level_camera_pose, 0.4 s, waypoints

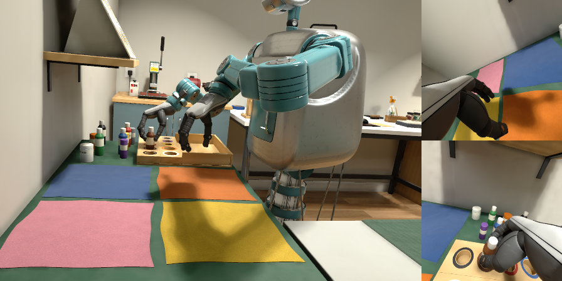R -189 257 1088, -5 88 -47, -99 1 11, 22, tips 16 25 124, 21 61 125, 4 64 125. L -20 201 820, 0 100 0, 67 0 74, 60, tips 15 -10 124, 21 -85 125, 4 -84 125. Base. Camera 1131, 2 22 97, 100 -9 0
R453564522495588453401501511022t500500500i500500500m500500500 L495550455500600500567500574060t500500500i500500500m500500500 B500500500

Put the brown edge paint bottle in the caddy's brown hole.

R453567522495588453401501511007t502514497i499492498m501496499
